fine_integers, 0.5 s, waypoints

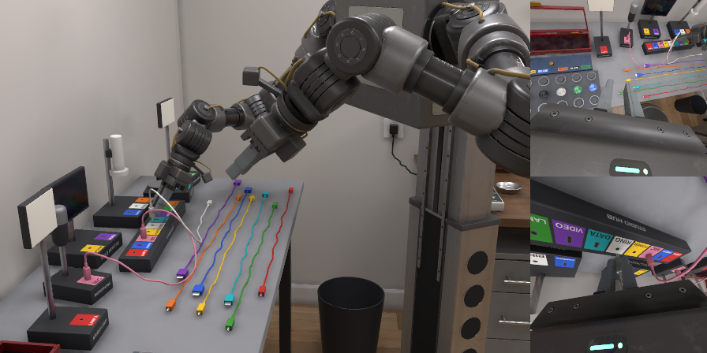R 570 -311 79, 56 12 -82, -20 98 0, 12. L 538 270 348, 46 -54 -71, -77 -64 0, 20. Base. Camera 832 1128 625, -35 -89 -31, -93 37 -2
57000,-31086,7907,-2561,25222,852,1175,53830,27023,34751,23884,-11176,9922,1960,0,0,0

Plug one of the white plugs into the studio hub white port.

57031,-30988,7686,-2553,25208,854,0,53821,27041,34719,23885,-11175,9921,1961,-6,0,-5
